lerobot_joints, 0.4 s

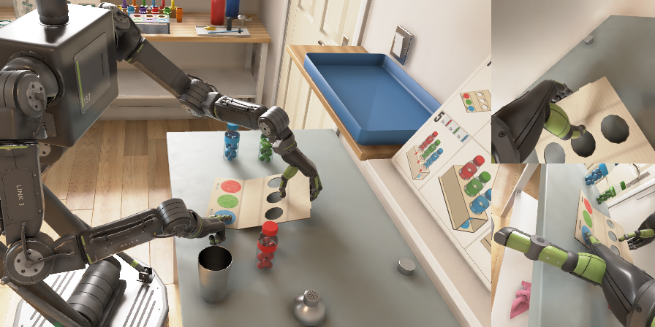R joints 11 29 -31 106 46 -60 -51, 423 -113 737, 30 -6 -95, 23 97 1, 96, tips 123 4 33, 28 152 84, 5 161 92, -10 38 59, -28 36 54. L joints 48 11 -42 71 23 -71 44, 621 71 826, -6 -18 -98, -99 -8 7, 59, tips 15 -10 124, 21 -82 125, 4 -84 125, -12 -86 122, -27 -86 109. Torso joints 416. Base. Camera 580 -934 1610, -9 82 -57, 98 17 9
{"right_j1.pos": 10.9, "right_j2.pos": 29.2, "right_j3.pos": -31.2, "right_j4.pos": 105.7, "right_j5.pos": 45.9, "right_j6.pos": -60.3, "right_j7.pos": -50.5, "right_grip.pos": 100, "right_thumb_x.pos": 122.7, "right_thumb_y.pos": 4.2, "right_thumb_z.pos": 33.4, "right_index_x.pos": 28.2, "right_index_y.pos": 151.9, "right_index_z.pos": 84.3, "right_middle_x.pos": 5.0, "right_middle_y.pos": 160.8, "right_middle_z.pos": 91.6, "right_ring_x.pos": -10.4, "right_ring_y.pos": 38.1, "right_ring_z.pos": 58.9, "right_little_x.pos": -27.5, "right_little_y.pos": 36.4, "right_little_z.pos": 54.1, "left_j1.pos": 47.9, "left_j2.pos": 11.2, "left_j3.pos": -42.2, "left_j4.pos": 70.6, "left_j5.pos": 23.1, "left_j6.pos": -71.5, "left_j7.pos": 43.7, "left_grip.pos": 61, "left_thumb_x.pos": 14.9, "left_thumb_y.pos": -9.8, "left_thumb_z.pos": 124.2, "left_index_x.pos": 20.8, "left_index_y.pos": -82.5, "left_index_z.pos": 125.0, "left_middle_x.pos": 4.4, "left_middle_y.pos": -84.3, "left_middle_z.pos": 125.2, "left_ring_x.pos": -12.2, "left_ring_y.pos": -86.4, "left_ring_z.pos": 121.8, "left_little_x.pos": -27.1, "left_little_y.pos": -86.3, "left_little_z.pos": 108.5, "t1.pos": 415.7, "forward.pos": 0.0, "left.pos": 0.0, "turn_left.pos": 0.0}

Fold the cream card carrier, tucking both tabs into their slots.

{"right_j1.pos": 12.1, "right_j2.pos": 28.0, "right_j3.pos": -33.5, "right_j4.pos": 104.4, "right_j5.pos": 40.8, "right_j6.pos": -64.0, "right_j7.pos": -48.5, "right_grip.pos": 100, "right_thumb_x.pos": 122.2, "right_thumb_y.pos": 3.7, "right_thumb_z.pos": 33.3, "right_index_x.pos": 34.2, "right_index_y.pos": 142.1, "right_index_z.pos": 96.8, "right_middle_x.pos": 9.2, "right_middle_y.pos": 150.3, "right_middle_z.pos": 105.1, "right_ring_x.pos": -10.4, "right_ring_y.pos": 38.2, "right_ring_z.pos": 58.9, "right_little_x.pos": -27.3, "right_little_y.pos": 36.5, "right_little_z.pos": 54.2, "left_j1.pos": 48.8, "left_j2.pos": 11.9, "left_j3.pos": -41.2, "left_j4.pos": 74.0, "left_j5.pos": 25.1, "left_j6.pos": -76.8, "left_j7.pos": 43.9, "left_grip.pos": 50, "left_thumb_x.pos": 15.0, "left_thumb_y.pos": -16.6, "left_thumb_z.pos": 124.2, "left_index_x.pos": 20.7, "left_index_y.pos": -81.5, "left_index_z.pos": 125.0, "left_middle_x.pos": 4.4, "left_middle_y.pos": -76.4, "left_middle_z.pos": 125.3, "left_ring_x.pos": -12.2, "left_ring_y.pos": -78.3, "left_ring_z.pos": 121.8, "left_little_x.pos": -27.1, "left_little_y.pos": -86.6, "left_little_z.pos": 108.8, "t1.pos": 415.3, "forward.pos": -0.1, "left.pos": 0.0, "turn_left.pos": 0.0}
